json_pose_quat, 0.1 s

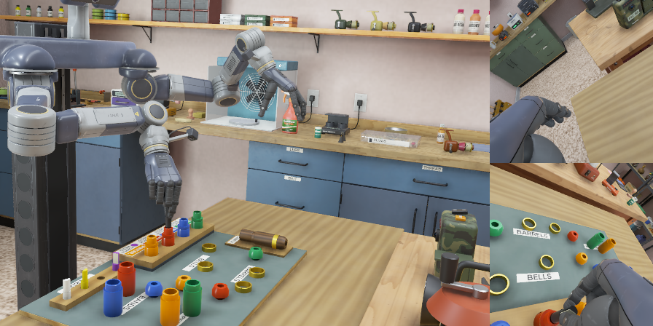R 485 -162 116, 0 0 -100, 82 -57 0, 0, tips 15 39 124, 16 56 125, 6 45 63, -10 43 56, -22 41 51. L 559 275 316, -1 0 -100, -99 -17 1, 96, tips 15 12 123, 21 -106 124, 4 -106 125, -13 -107 122, -28 -104 102. Base. Camera 1200 -1142 511, -46 86 -22, 88 48 6
{"right": {"position": [0.485, -0.162, 0.116], "rotation": [0.002, -0.887, -0.462, 0.000], "gripper": 0.000, "thumb": [0.015, 0.039, 0.124], "index": [0.016, 0.056, 0.125], "middle": [0.006, 0.045, 0.063], "ring": [-0.010, 0.043, 0.056], "little": [-0.022, 0.041, 0.051]}, "left": {"position": [0.559, 0.275, 0.316], "rotation": [0.003, 0.765, -0.644, -0.001], "gripper": 0.096, "thumb": [0.015, 0.012, 0.123], "index": [0.021, -0.106, 0.124], "middle": [0.004, -0.106, 0.125], "ring": [-0.013, -0.107, 0.122], "little": [-0.028, -0.104, 0.102]}, "base": [0.000, 0.000, 0.000]}

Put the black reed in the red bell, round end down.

{"right": {"position": [0.485, -0.161, 0.110], "gripper": 0.001, "thumb": [0.016, 0.052, 0.119], "index": [0.018, 0.044, 0.121], "middle": [0.006, 0.045, 0.062], "little": [-0.021, 0.041, 0.051]}, "left": {"position": [0.559, 0.275, 0.317]}}
